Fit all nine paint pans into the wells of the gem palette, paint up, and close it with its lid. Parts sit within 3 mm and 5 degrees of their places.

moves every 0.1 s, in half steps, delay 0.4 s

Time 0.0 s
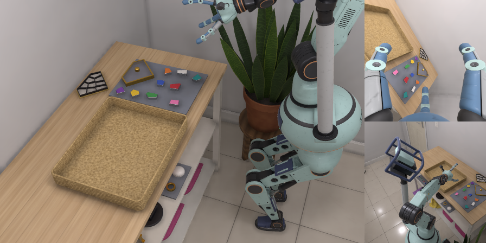C545 R504707581408540501489471595142t500418647i571541647m429541647e647667586

hold
B500500502
B501501506
B503501512
B504502518
B505503525
B506504531
B507504537
B508505542
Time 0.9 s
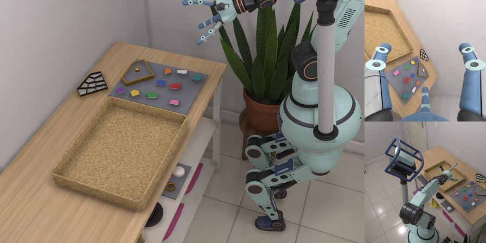C545 R503707578408540499486471595142t500418647i571541647m429541647e645667587

B509505548
B510506552
B511507556
B512507561
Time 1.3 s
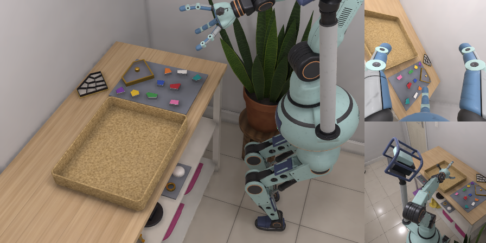C545 R501707568409540490477471593142t500418647i571541647m429541647e641667590

B512508566
B513509570
B514509573
B514509575
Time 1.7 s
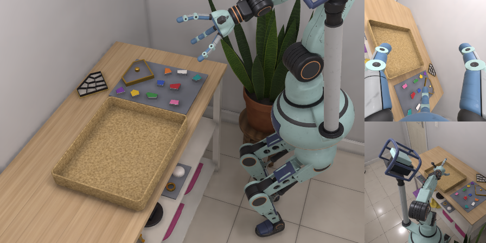C545 R500707549412540475462471588142t500418647i571541647m429541647e634667595

B515509580
B515510581
B516510583
B516510584
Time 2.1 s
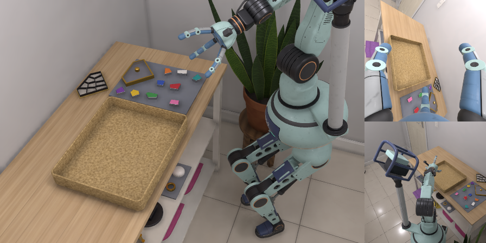C545 R503707525419540457444471578142t500418647i571541647m429541647e624667599

B516510585
B516511587
B516511586
B516511585
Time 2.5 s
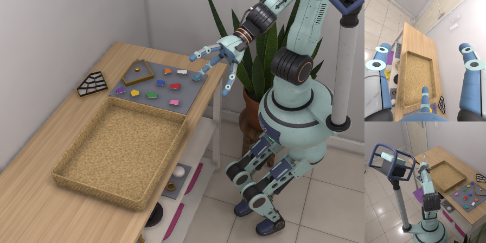C545 R512707500432540439427471562142t500418647i571541647m429541647e612667600

B516510584
B515510583
B515510582
B515510579
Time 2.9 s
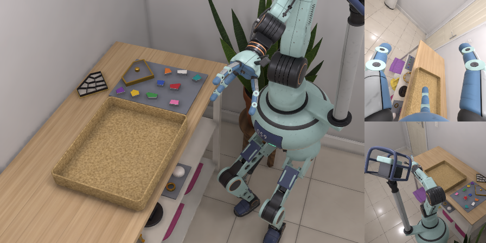C545 R528707476450540423414471541142t500418647i571541647m429541647e599667599

B514509575
B514508572
B513508569
B512508565
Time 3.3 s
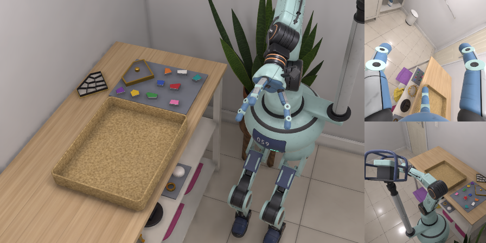C545 R550707458471540413406471518142t500418647i571541647m429541647e587667594

B511507560
B511507557
B510506552
B509505547
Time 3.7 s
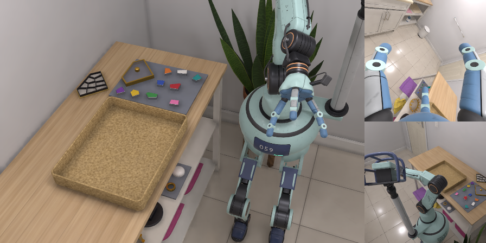C545 R571707446490540409404471498142t500418647i571541647m429541647e579667588

B508505542
B507504536
B506503530
B505503524
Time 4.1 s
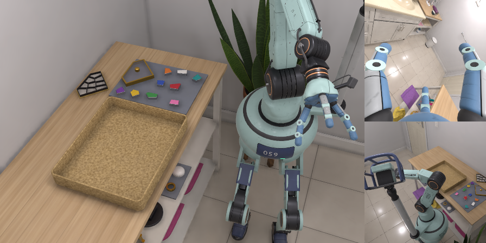C545 R589707441505540409406471482142t500418647i571541647m429541647e573667583

B504502518
B502501512
hold
B501498501
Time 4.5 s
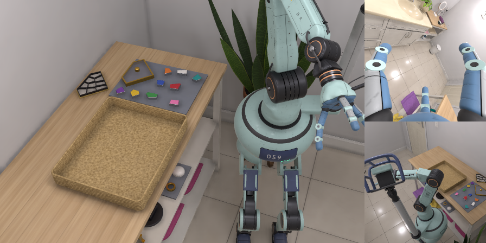C545 R600707439515540410408471472142t500418647i571541647m429541647e570667579

B502492500
B504484500
B506476500
B507471500
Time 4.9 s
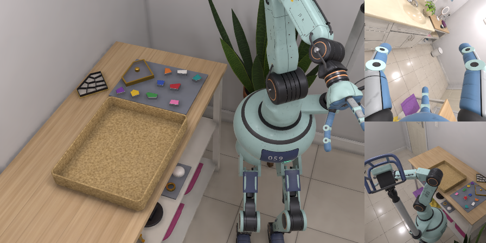C545 R604707439518540410409471469142t500418647i571541647m429541647e569667578

B507468500
B507468500
B507470500
B506473500
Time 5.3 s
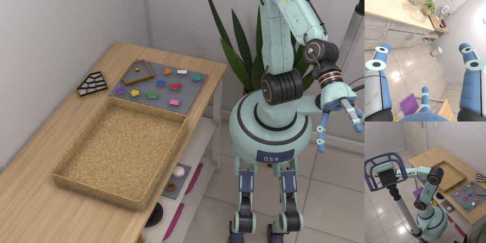C545 R596707437518540410409471469142t500418647i571541647m429541647e560667575

B505478500
B504485500
B502493500
hold
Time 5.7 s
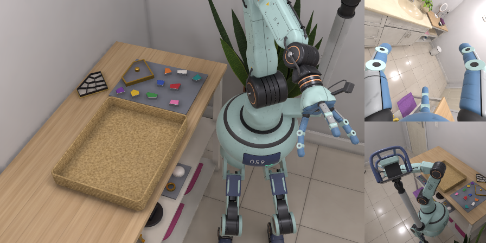C545 R582707434518540410409471469142t500418647i571541647m429541647e547667573

hold
hold
hold
hold
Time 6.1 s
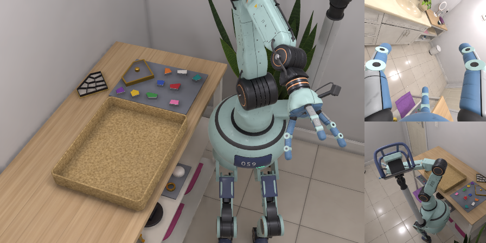C545 R577707433518540410409471469142t500418647i571541647m429541647e543667571

hold
hold
hold
hold
hold
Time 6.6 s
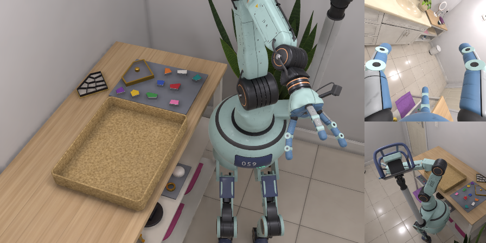C545 R577707433518540410409471469142t500418647i571541647m429541647e543667572

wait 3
R485506495501504501500t500502500i498499500m502499500
R465514491503510506500t500512500i490494500m510494500
R440526484507516510500m510494500
R417534483509520513500t500510500i491495500m509495500
R406536485511522515500t500507499i491495499m509495499
R396536489509524516500t500506500i491495500m509495500
R391536495511526515500t500505500i491495500m509495500
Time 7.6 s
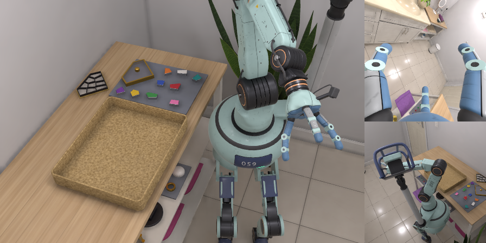C545 R572710432512542410409469473134t500425647i565537647m435537647e547666571

R392534503512526513500t500506500i490494500m510494500
R393532510512526513500t500507500i490494500m510494500
R389532517513526515500t500508500i490494500m510494500
R391530522513524512500t500508500i490494498m510494498
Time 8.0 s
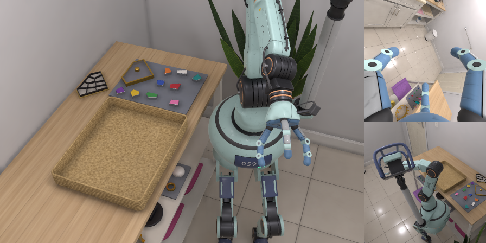C545 R551718428493549413409461486110t500435647i554531647m446531647e558664566

R391530528515524511500t500508500i490494494m510494494
R395528535514524509500t500508500i490494490m510494490
R394526541514524509500t500508500i489494488m511494488
R408522542514522509500t500512494i490495491m510495491
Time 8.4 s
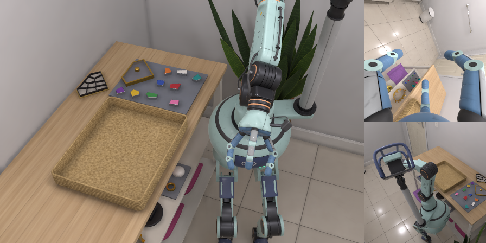C545 R528725431473555421412453498088t500443647i543524647m457524647e567663559

R443512529508514506500t500512491i496498495m504498495
R479502513t500512488i497498498m503498498
Rt500511491i499499499
Rt500510498i492495497m508495497
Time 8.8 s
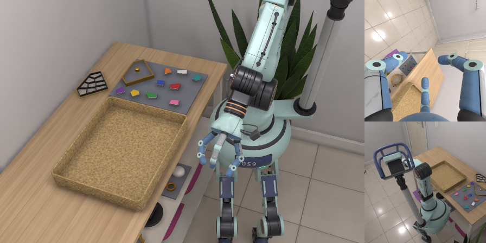C545 R506732438457560432415447507060t500453647i529517636m471517636e572662551

R497500500t500496504i499500500m501500500
Rt500497501
Rt500499496
R501500499t500504495m498501501
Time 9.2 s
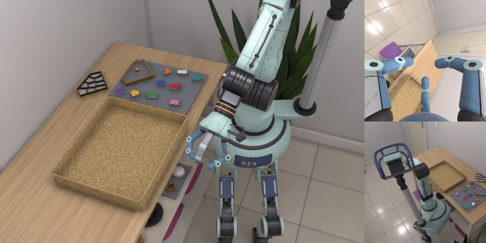C545 R502733441453560435417445509043t500469634i525514632m475514632e572662550

R512504489503496500500i497498499m503498499
R523510474506488500500t500508496i488492493m512492493
R527522449510482499500t500502499i497498499m503498499
R524534428516478499500t500500501i504502502m496502502
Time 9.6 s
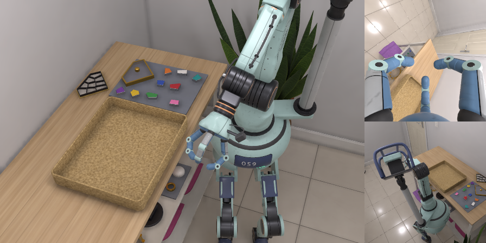C545 R501733441453560436417445509042t500468634i524514632m476514632e572662550

R496550423523480501500
R464556436524488503500t500499501m495503502
R432554467522498504500
R412544501518506505500
